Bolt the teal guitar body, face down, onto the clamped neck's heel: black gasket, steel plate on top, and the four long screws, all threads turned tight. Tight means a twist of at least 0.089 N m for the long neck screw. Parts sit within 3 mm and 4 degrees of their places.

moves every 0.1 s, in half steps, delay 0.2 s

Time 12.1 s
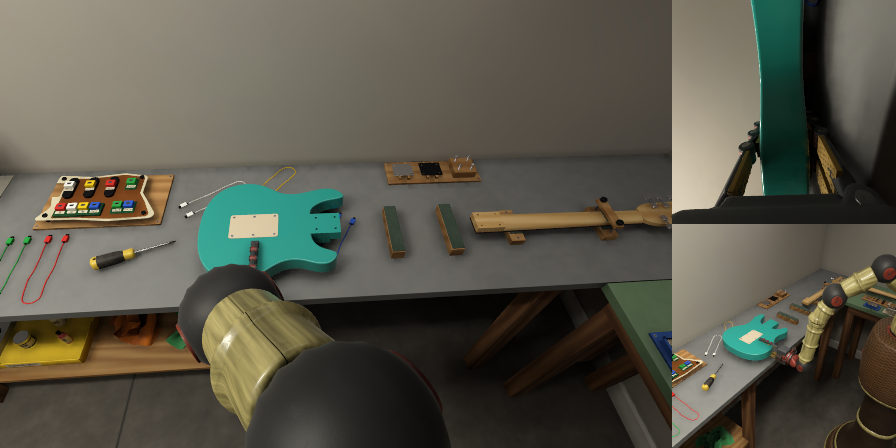C552 R456696382493500600499600500044e477594292

R500446498
R500436500
R507432503
R517432507
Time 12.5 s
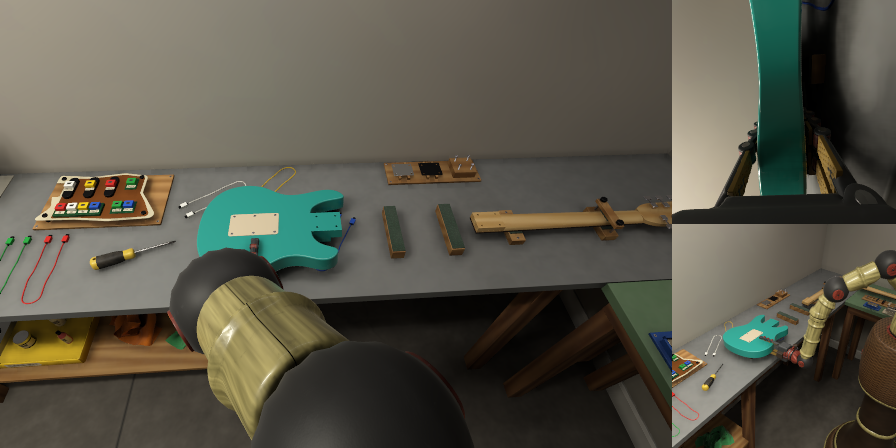C552 R457691380493507599499600493044e478587292

R537452509
R557468509
R578482507
R592484507
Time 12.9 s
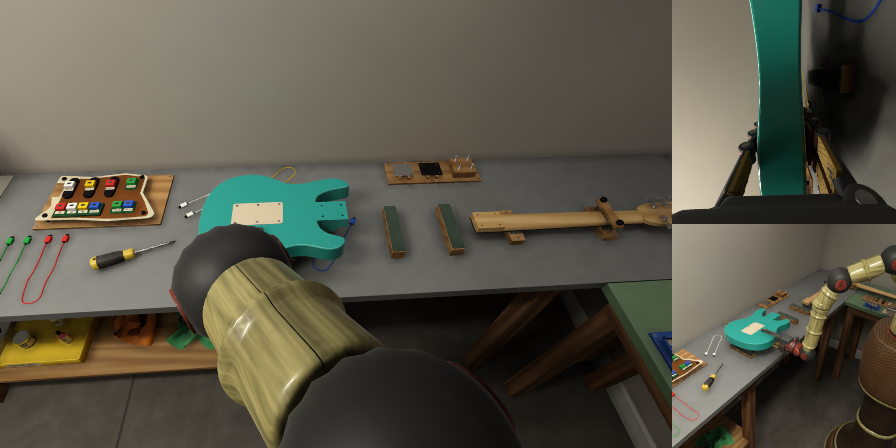C552 R462682382492505600499600495044e481577292

R604484510
R610486511
R612486509
R612486509515506499500
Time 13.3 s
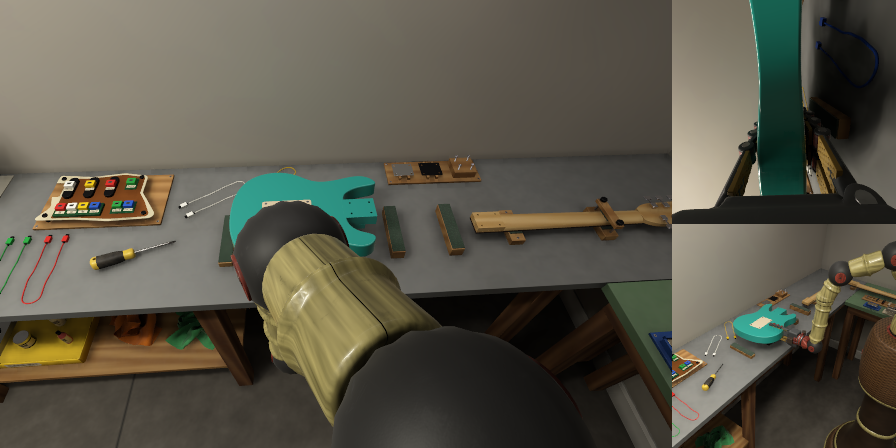C552 R482682383491505599499600495044e494575298

R610488509516508499500
R610490509
R606490508
R604488508509504498500
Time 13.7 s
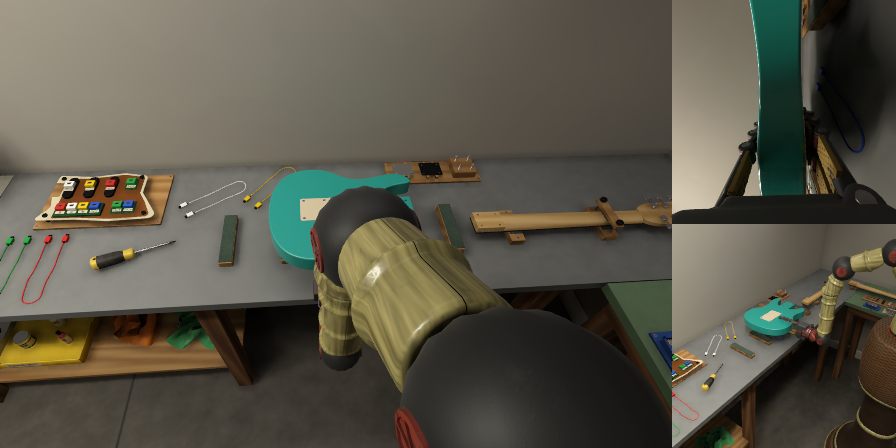C552 R506682385492503600499600497044e512576304

R604492508511506498500
R604494508
R602492509
R602494509
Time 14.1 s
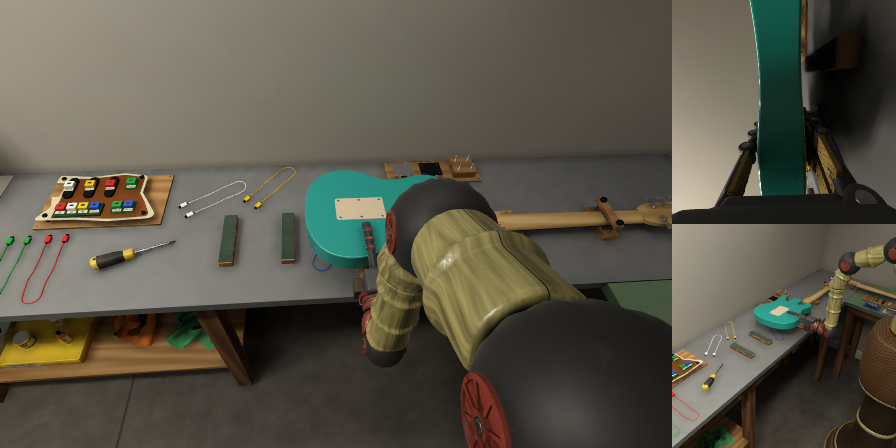C552 R528682387493504600499600496044e531575307

R598494509511504498500
R590494507509504498500
R578492505
R568490505511504498500
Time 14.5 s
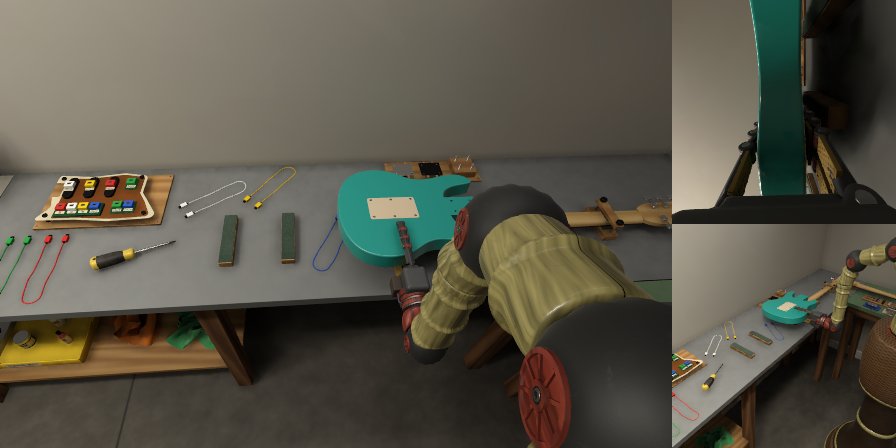C552 R546684389492504600499600496044e550577307

R556490505
R544490502
R530492502511502498500
R520490500
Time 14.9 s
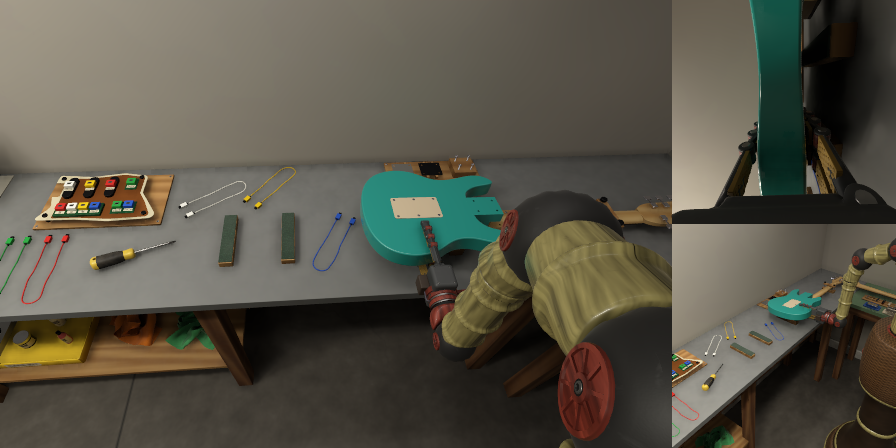C552 R563684391493506600499600494044e562577305

R510486500
hold
hold
R498490500513498498500
